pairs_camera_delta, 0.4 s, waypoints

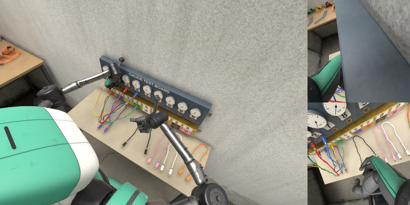R -105 102 813, -89 8 44, 44 32 84, 16, tips 17 25 106, 17 68 107, 6 43 74, -10 40 66, -22 39 59. L -242 -106 1032, 28 48 83, 90 16 -40, 2, tips 12 -37 104, 18 -63 109, 6 -45 62, -10 -43 56, -22 -42 51. Base. Camera 967, 8 -63 -77

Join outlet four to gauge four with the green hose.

R: position x=+0 y=+0 z=+0 thumb thumb_x=+0 thumb_y=+0 thumb_z=+0 index index_x=+0 index_y=+0 index_z=+0 middle middle_x=+0 middle_y=+0 middle_z=+0 ring ring_x=+0 ring_y=+0 ring_z=+1 little little_x=+0 little_y=+0 little_z=+0 | L: position x=-5 y=+3 z=+0 rotation rx=+3.6 ry=+5.2 rz=+2.7 grip=+10 thumb thumb_x=+0 thumb_y=+9 thumb_z=+1 index index_x=-1 index_y=-6 index_z=-1 middle middle_x=+0 middle_y=+0 middle_z=+2 ring ring_x=+0 ring_y=+1 ring_z=+1 little little_x=+0 little_y=+1 little_z=+1 | base forward=+0 left=+0 turn_left=+0.0
